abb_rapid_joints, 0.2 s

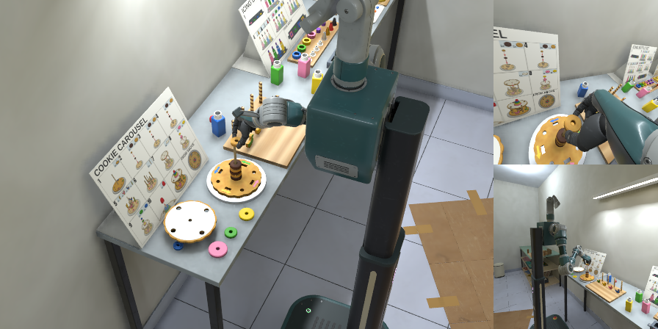R joints -8 26 -23 133 -14 -88 85, 414 -158 189, 27 23 -93, 67 -75 1, 18, tips 15 23 124, 15 69 125, 7 45 63, -10 43 56, -22 42 51. Torso joints 869. Base. Camera -202 1114 1530, 29 -63 -72, -92 -40 -2
MoveAbsJ [-8.4,26.1,-22.8,132.8,-13.7,-88.3,85.4], vmax, fine, tool0;
g_MoveTo 18.2;
Set_thumb [15.3,23.5,124.4];
Set_index [15.0,68.7,125.2];
Set_middle [6.6,44.7,62.9];
Set_ring [-9.8,42.5,56.1];
Set_little [-22.1,42.1,50.8];
Set_torso [868.5];
Set_base [0.0,0.0,0.0];

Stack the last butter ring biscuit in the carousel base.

MoveAbsJ [-7.6,25.4,-23.4,132.1,-14.2,-88.6,85.2], vmax, fine, tool0;
g_MoveTo 3.2;
Set_thumb [16.4,41.0,120.2];
Set_index [17.4,52.2,120.8];
Set_middle [6.6,44.8,62.8];
Set_ring [-9.9,42.4,56.3];
Set_little [-21.7,41.7,51.1];
